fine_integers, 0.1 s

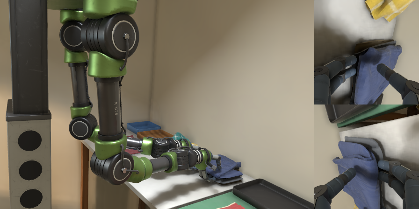R 628 -59 850, 73 12 -67, -67 -5 -74, 37, tips 0 -27 145, 12 27 147, -12 26 146. L 611 64 849, 74 6 -67, 66 9 74, 36, tips 0 27 145, 12 -26 147, -12 -26 146. Base. Camera -145 -981 1376, 44 88 -20, 90 -44 6
62755,-5884,84970,-17869,16051,-6663,3669,0,-2744,14546,1152,2670,14671,-1151,2601,14636,61056,6382,84876,16269,18308,7856,3584,0,2703,14533,1151,-2592,14677,-1152,-2590,14648,0,0,0

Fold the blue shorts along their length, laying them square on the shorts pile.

62429,-5964,84985,-17865,16050,-6661,3644,0,-2735,14550,1151,2634,14673,-1151,2675,14641,60647,6360,84898,16269,18309,7857,3572,0,2716,14512,1152,-2540,14644,-1152,-2572,14640,0,4,0
